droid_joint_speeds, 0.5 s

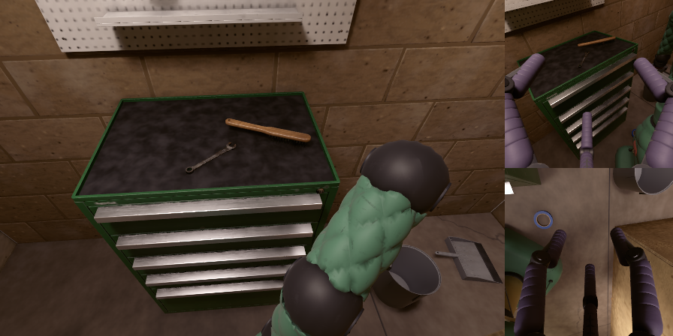R joints 95 -9 29 125 -2 -1 104, -10 -562 671, -5 -28 -96, -27 -92 28, 58. L joints 6 -32 20 110 67 82 101, 320 81 1220, 18 -98 -7, -92 -19 34, 102. Torso joints 16. Camera 23 -62 1488, 45 -53 -72, -76 -65 0

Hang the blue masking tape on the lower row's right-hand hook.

[0.05, 0.71, 0.38, -0.32, -0.02, -0.70, -0.18, 0.43, 0.00, 0.00, 0.00, 0.00, 0.00, 0.00, 0.00, 0.00, -0.001]
